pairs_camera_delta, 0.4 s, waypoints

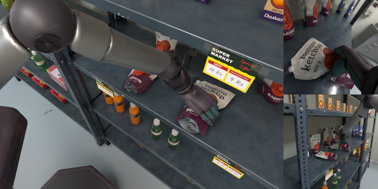R 213 46 748, 20 43 88, 80 45 -40, 80, tips 15 -3 126, 20 91 126, 4 93 125, -12 97 122, -28 106 101. Camera 1583, -5 -60 -80

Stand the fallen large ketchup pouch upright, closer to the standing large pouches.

position x=-2 y=-8 z=-5 rotation rx=+1.8 ry=+0.7 rz=+0.6 grip=-19 thumb thumb_x=+1 thumb_y=+25 thumb_z=+2 index index_x=+1 index_y=-16 index_z=+0 middle middle_x=+0 middle_y=-10 middle_z=+0 ring ring_x=+0 ring_y=-5 ring_z=+0 little little_x=+0 little_y=+0 little_z=+0
